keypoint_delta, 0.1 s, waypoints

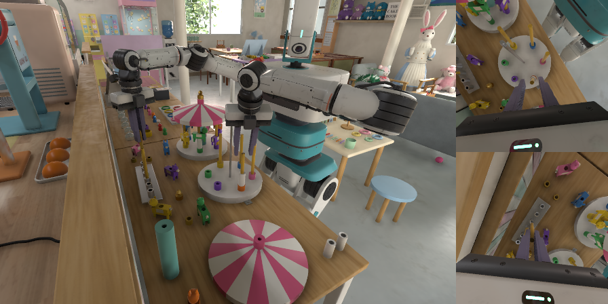R -305 364 757, 0 100 0, 65 0 76, 11. L 59 364 673, -3 97 26, 100 0 8, 36. Base. Camera 549, 1 48 88, 100 -2 0

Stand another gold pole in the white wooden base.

R519467499508500509494500493 L486443488512500502490501499 B500500500
